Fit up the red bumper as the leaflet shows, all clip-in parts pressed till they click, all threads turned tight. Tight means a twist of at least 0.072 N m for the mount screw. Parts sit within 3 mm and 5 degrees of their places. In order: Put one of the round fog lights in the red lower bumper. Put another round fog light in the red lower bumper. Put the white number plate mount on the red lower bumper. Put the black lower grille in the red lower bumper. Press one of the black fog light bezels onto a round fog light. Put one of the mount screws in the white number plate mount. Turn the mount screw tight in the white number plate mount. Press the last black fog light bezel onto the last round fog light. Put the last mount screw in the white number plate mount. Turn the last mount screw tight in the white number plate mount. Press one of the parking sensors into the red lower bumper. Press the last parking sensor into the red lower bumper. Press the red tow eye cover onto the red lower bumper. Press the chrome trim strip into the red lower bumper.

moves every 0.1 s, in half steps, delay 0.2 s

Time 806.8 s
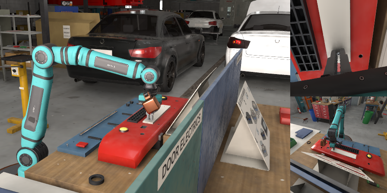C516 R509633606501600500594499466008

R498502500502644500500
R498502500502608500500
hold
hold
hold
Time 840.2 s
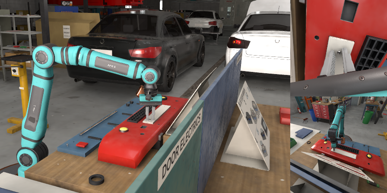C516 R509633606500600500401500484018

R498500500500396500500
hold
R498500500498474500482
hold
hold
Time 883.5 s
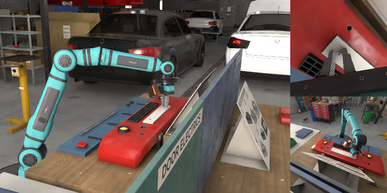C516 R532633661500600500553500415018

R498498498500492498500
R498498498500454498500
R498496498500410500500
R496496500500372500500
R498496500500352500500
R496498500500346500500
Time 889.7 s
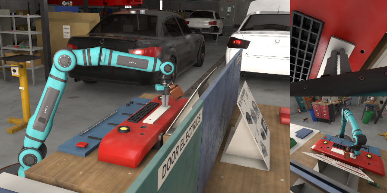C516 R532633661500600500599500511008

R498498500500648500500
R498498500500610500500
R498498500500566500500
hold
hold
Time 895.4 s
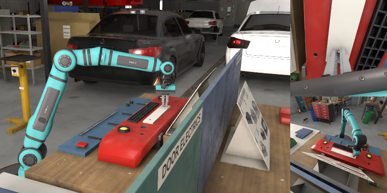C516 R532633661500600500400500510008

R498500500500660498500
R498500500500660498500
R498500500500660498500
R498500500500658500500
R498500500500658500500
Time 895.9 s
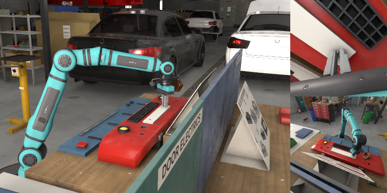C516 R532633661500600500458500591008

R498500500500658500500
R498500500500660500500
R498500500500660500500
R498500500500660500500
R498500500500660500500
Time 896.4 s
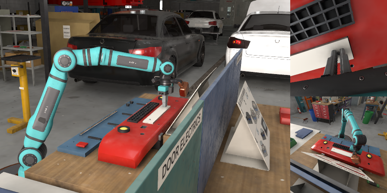C516 R532633661500600500556500583008

R498500500500660500500
R498500500500660500500
R498500500500660500500
R498500502500658500500
R498500500500652500500
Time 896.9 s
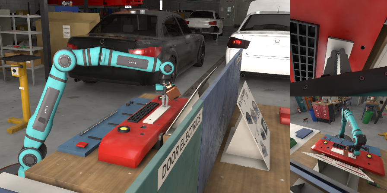C516 R532633661500600500600500493008

R498500500500612500500
R498500500500568500500
hold
hold
hold
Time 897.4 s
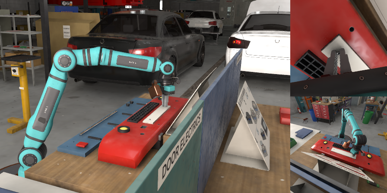C516 R532633661500600500560500420008

hold
R498500500500502500514
hold
hold
hold
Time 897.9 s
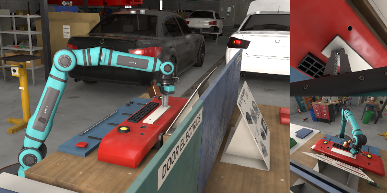C516 R532633661500600500556500417008

R498498500
R498484500
R494468506500498500500
R473458531500492500500
R449456563500486498500
R426468594500484498500
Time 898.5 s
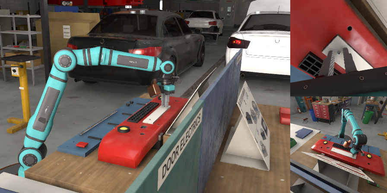C516 R532631661500600500556500417022

R414478612500484498522
R407488622500484500500
R405494624502484500500
R403496626502484502500
R403496626502484500500
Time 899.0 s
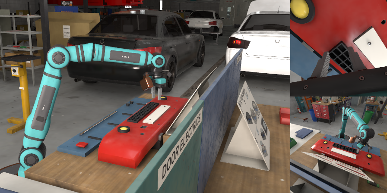C516 R518627680501600499564499423044

R403496626502484502500
R401496626500484500500
R401500626500484500500
R403504626500484500500
R405516624502482500500
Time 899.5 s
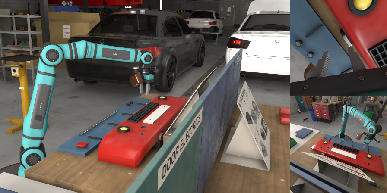C516 R501627704500600499572499430044

R409532618502480502500
R424556598502480502500
R440572575502480502500
R463570545502484500500
R479554524
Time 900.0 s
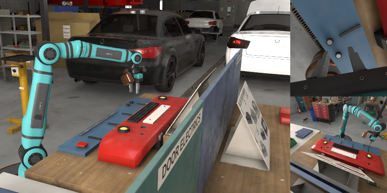C516 R484632727500600499580499439044

R492530508
R496512502500498500500
hold
hold
hold
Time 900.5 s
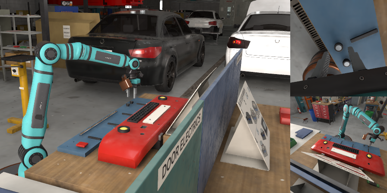C516 R481641731500600500583500444044

R498510498
R498524498
R498538498
R498544498
R498538500
R496528500
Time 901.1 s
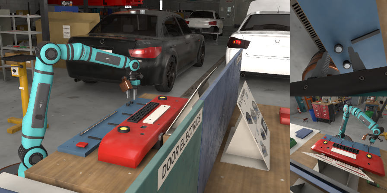C516 R481644731500600500583500444044

R496514500
hold
hold
R498498498500500500460
R498498498500500500460
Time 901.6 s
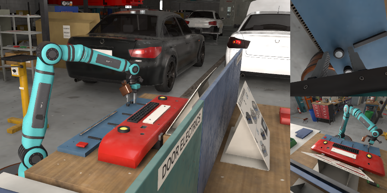C516 R481650731500600500583500444044

R498498498500500500467
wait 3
R498482500
R498462500
R502430498
R508404494
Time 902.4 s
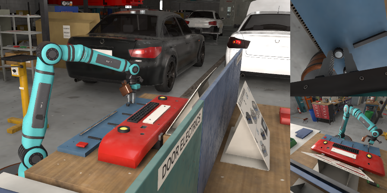C516 R481650731500600500583500444023

R526388487
R549382477
R575396464
R597418454
R613446444
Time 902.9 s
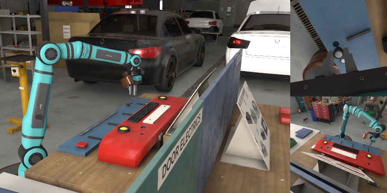C516 R484633729500600500583500444023

R623466441
R629484437
R631490437
R631496437
R629496437
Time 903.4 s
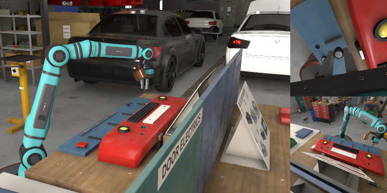C516 R505622720499600500583500445023

R629498437
R629500439
R629504439
R627510439
R615520444
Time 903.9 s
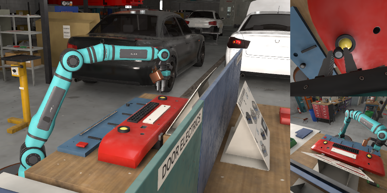C516 R530622708499600500583500445023

R597528452
R565530469
R534526481
R512516492
hold
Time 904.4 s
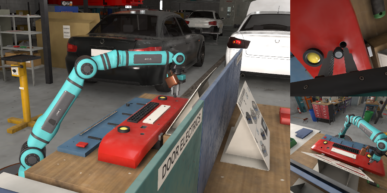C516 R552626698499600500583500444023

hold
hold
hold
hold
hold
hold
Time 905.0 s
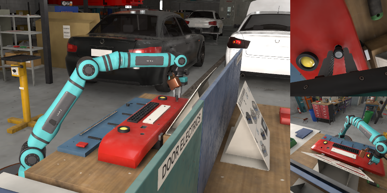C516 R554629697500600500583500444023

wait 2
R496502500500498500500
R496508500500494500500
R496516500500484500500
R498520500500474500500
R498520500500468500500
R498520500500468500500
R498520500500476500500
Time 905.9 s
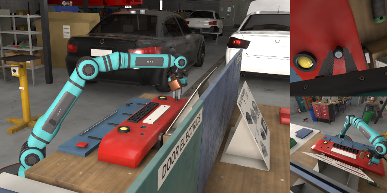C516 R554632697500600500588500452023

R496522500
R496522500
R498522500
R498522500500498500500
R498520500
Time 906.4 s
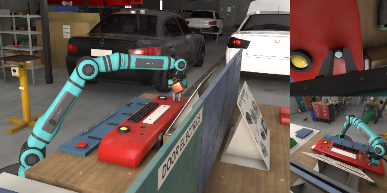C516 R554635697500600500593500463023

R498510500
R498502500
R498494500
R498488500
hold
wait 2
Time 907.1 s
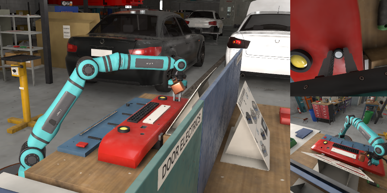C516 R554635697500600499593500464023

R498488500502500500514
hold
hold
R496494500
R496494500
R496480500
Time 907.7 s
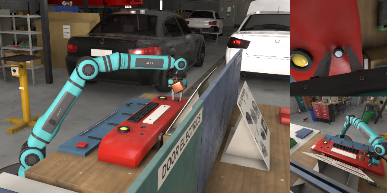C516 R554634697500600500593500464037

R492466500500498500500
R468456507500490500500
R434456515500480498500
R397464524500476498500
R371474531500476500507
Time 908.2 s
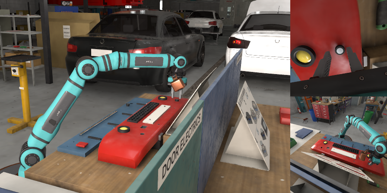C516 R552630697500600500594500466037

R357484533500478500500
R351492535500478500500
R349496535500478500500
R349496535500476500500
R349498535500476502500
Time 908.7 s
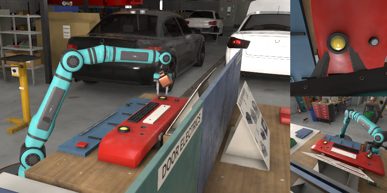C516 R528626704501600500598499481044

R349496535500476502500
R349500535500476502500
R351504535500476500500
R353518535500474500500
R361536533500472500500
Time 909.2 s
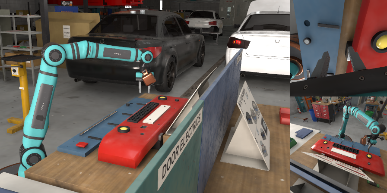C516 R500627711500600500600500497044

R385558528500472500500
R414572518500472502500
R448566511502478502500
R472550503
R488528502502492500500
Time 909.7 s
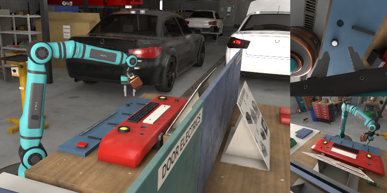C516 R477636716500600499599500515044

hold
hold
hold
hold
R498510498
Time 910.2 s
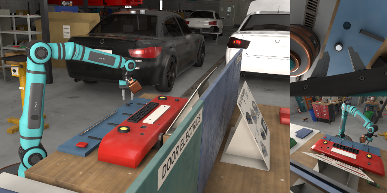C516 R475641717500600500598500520044

R498522498
R498536498
R498542500
R498538500
R498528500
R498514500
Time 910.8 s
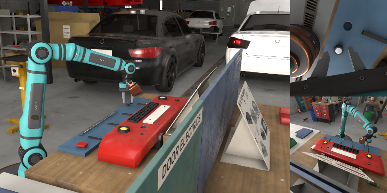C516 R475646717500600500598500520044

hold
hold
R498498498500500500460
R498498498500500500460
R498498498500500500460
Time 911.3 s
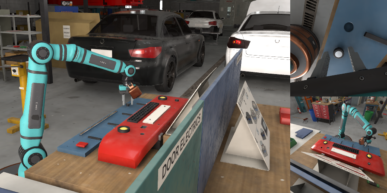C516 R475649717500600500598500520044

R498498500500500500476
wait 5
R498500500
hold
hold
R498484500
R498464498
R498428494
R498400484
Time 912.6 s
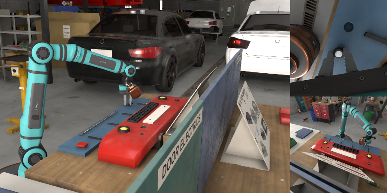C516 R475649717500600500598500520023

R503382464
R507378440
R512396410
R517418384
R519446366
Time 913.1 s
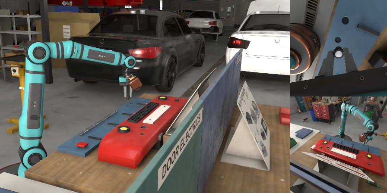C516 R476633713500600500598500520023

R521468356
R521484352
R521492350
R521498348
R521500348
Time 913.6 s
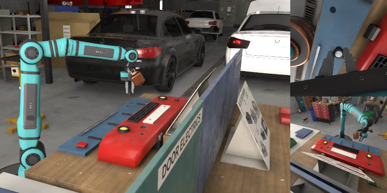C516 R480622689500600501598500520023

R521498348
R521498348
R521498348
R523498346
R523498346
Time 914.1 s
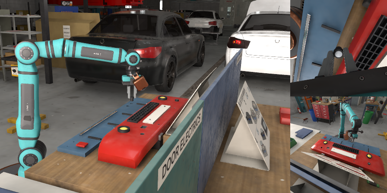C516 R484622661500600501598500520023

R523498346
R523498348
R521500348
R523500348
R521500348
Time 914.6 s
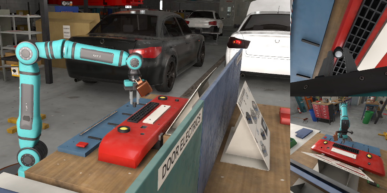C516 R489621632500600501598500520023

R523498346
R523500346
R523500346
R523502348
R523504348
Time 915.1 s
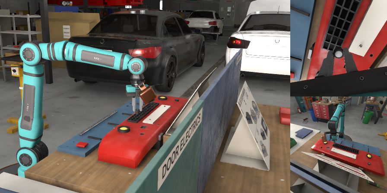C516 R493621604500600501598500520023

R521510352
R519520364
R517530384
R512534420
R507532454
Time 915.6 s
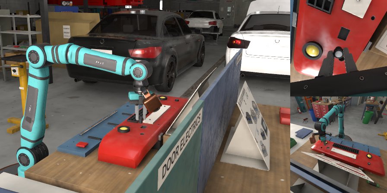C516 R497623575500600501598500520023

R502520480
hold
hold
hold
hold
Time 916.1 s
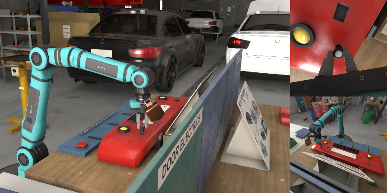C516 R499628565500600501598500520023

hold
R498498502
hold
R498498504
hold
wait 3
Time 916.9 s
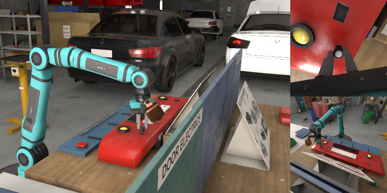C516 R499628565500600500598500520023

R498504500
R498510500498496500500
R498518500498486500500
R500522502498474500500
R498522502500468500500
R498520502500466500500
R498526500502474500500
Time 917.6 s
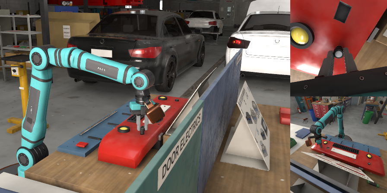C516 R499631565500600500597500525023

R498534502
R498540502
R498526502
hold
hold
